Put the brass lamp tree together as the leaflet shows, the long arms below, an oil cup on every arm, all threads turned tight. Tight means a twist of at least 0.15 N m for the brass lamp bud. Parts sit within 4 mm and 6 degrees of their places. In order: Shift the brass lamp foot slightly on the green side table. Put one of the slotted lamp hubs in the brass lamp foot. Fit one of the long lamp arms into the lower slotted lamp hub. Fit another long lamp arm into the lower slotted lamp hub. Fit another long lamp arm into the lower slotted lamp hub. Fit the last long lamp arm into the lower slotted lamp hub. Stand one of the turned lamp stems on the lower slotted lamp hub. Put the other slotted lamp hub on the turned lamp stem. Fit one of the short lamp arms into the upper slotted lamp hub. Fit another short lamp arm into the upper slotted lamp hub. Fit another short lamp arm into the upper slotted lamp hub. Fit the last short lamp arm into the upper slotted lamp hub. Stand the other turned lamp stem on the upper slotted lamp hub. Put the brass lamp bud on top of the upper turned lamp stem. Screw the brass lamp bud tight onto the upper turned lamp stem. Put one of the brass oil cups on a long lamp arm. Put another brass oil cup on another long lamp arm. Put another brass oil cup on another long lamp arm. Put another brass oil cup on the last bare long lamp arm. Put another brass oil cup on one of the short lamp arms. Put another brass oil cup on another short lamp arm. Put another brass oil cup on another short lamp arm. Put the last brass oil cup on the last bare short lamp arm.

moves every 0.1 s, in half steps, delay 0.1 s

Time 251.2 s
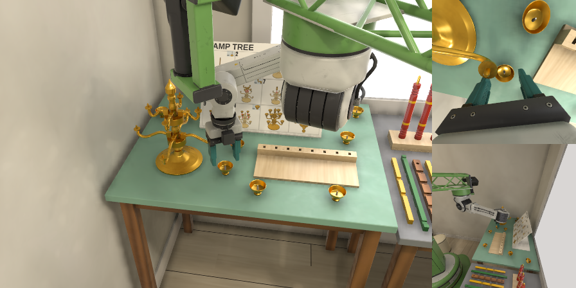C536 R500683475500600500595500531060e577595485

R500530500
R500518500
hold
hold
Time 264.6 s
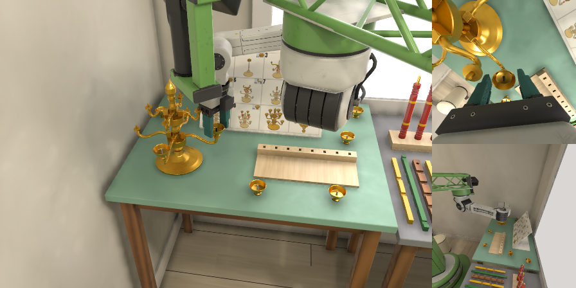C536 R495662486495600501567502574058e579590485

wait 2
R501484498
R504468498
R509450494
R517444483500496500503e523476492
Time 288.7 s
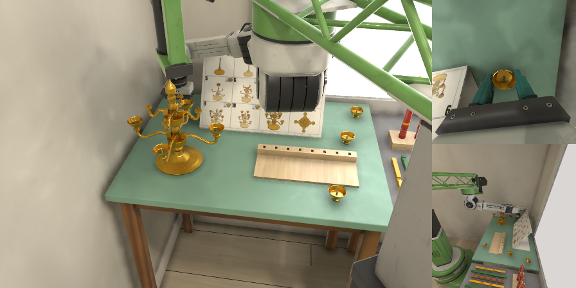C536 R462689550500600500402500521045e525604504

R500500500500500500490
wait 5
R500484500
R501466498
R501440491
R500422483
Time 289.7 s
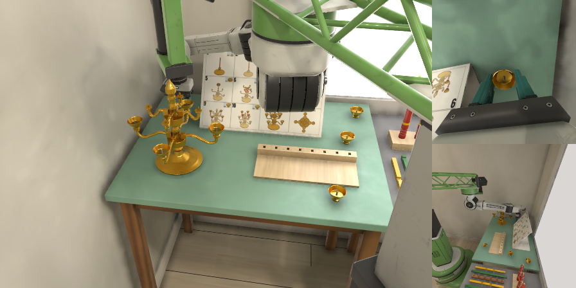C536 R462684549500600500402500521045e526602504

R503400472
R505388459
R506384450
R504386446497500500500e534442500
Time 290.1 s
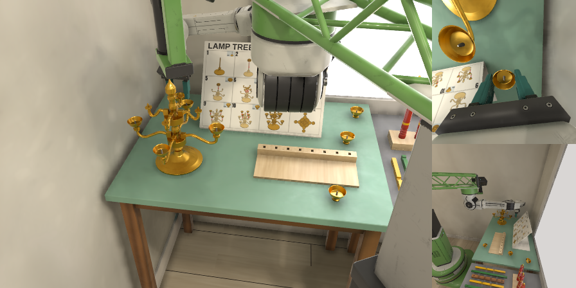C536 R462664543500600500402500521045e533590506

R502388442494500501500e532444496
R503390438
R505394427496500499500
R510404421496500499500
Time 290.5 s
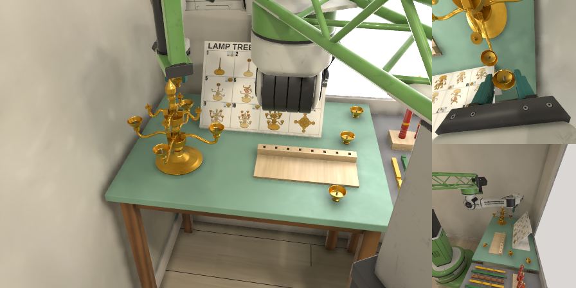C536 R463641531499600499402500521045e541577505

R520442421496500499500
R528480427496500499500
R522516449
R509532477497500500500
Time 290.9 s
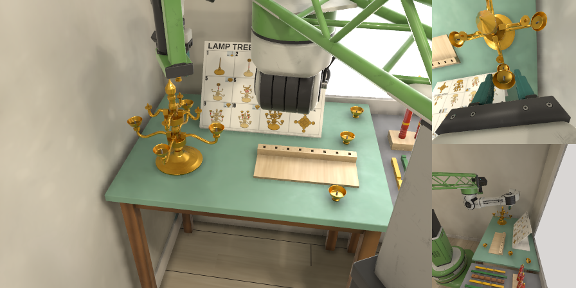C536 R467631515500600497402501521045e548569503

R502528494
hold
hold
hold
R498504489
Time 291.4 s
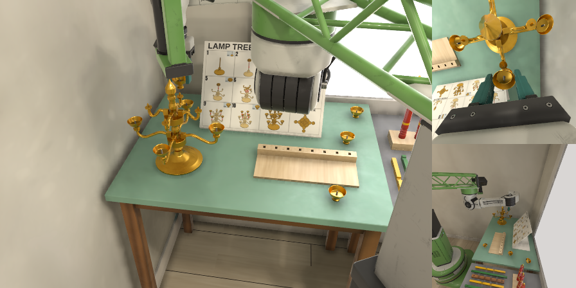C536 R468635514500600495402501521045e549571503

R496510478
R497516480
R499520492
R500522497
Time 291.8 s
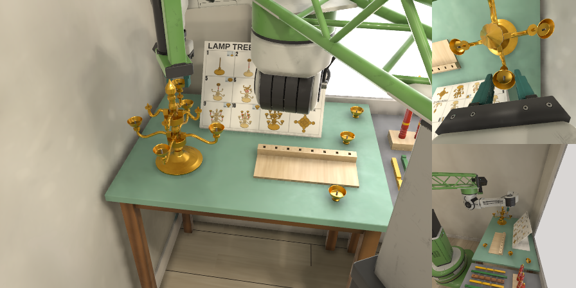C536 R467637511500600496402501520045e549572503

R500520500
R500512500
hold
hold
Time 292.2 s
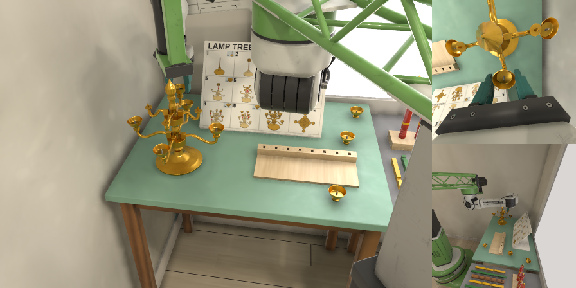C536 R467641511500600495402501521045e549574503

R500500500
R500500500501500498513
hold
hold
hold
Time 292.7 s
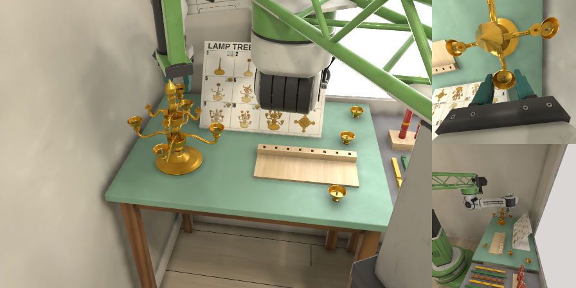C536 R467641511500600496402501521045e549574504

hold
hold
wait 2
R500482500
R504464501
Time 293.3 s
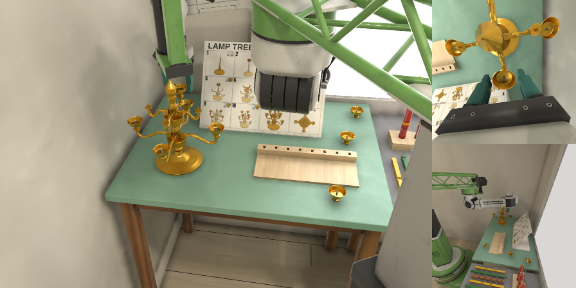C536 R467641511500600496402501521058e549574504

R519450504
R540450506
R577466513
R610492518
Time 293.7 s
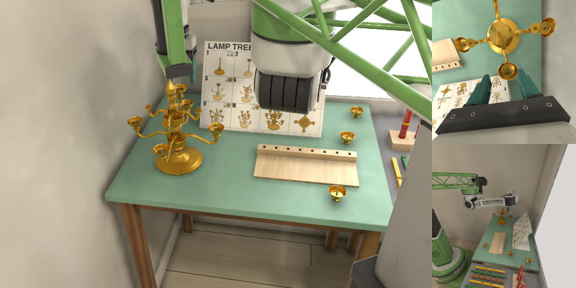C536 R471632511500600496402501521058e553569502

R629514519
R629526516500500500503
R628534513
R629536512
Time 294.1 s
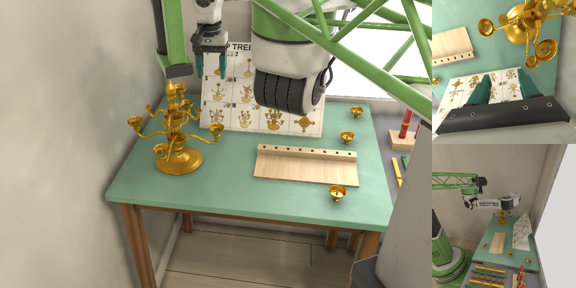C536 R496634515500600496402501521058e575570494

R628540510
R625544508
R625548504503500500500
R625548501
